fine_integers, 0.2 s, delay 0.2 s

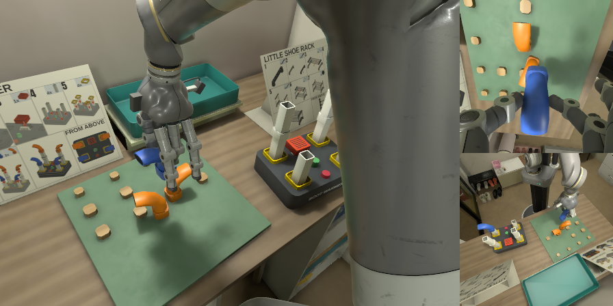R 420 383 252, -10 9 -99, -63 -78 -1, 35, tips 0 -31 175, 30 94 176, 0 27 177, -30 94 176. Camera -29 191 706, 73 6 -69, 16 -98 8
42045,38339,25160,-29029,10319,2013,3494,0,-3095,17532,3034,9426,17586,0,2730,17712,-3034,9426,17648

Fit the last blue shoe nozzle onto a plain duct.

45898,29456,26752,-28691,11250,2041,2014,0,-1666,17043,3034,9434,17579,0,540,17000,-3034,9416,17657
